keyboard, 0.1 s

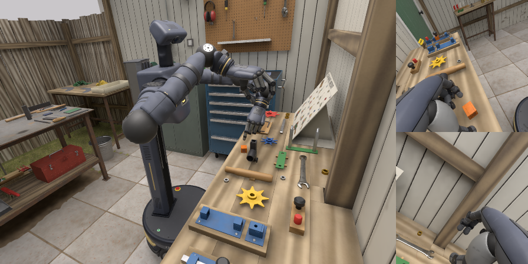R 191 196 650, 39 92 -8, 82 -39 -42, 43, tips 15 18 124, 24 75 125, 6 76 125, -10 40 66, -21 39 60. L 189 428 851, -29 95 7, 33 3 94, 39, tips 15 -10 125, 15 -84 125, 6 -43 74, -10 -40 66, -21 -39 60. Base. Camera 508, -3 42 90, 100 8 0

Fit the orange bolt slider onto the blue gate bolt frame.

L> f5 s4 i1 q2 j1
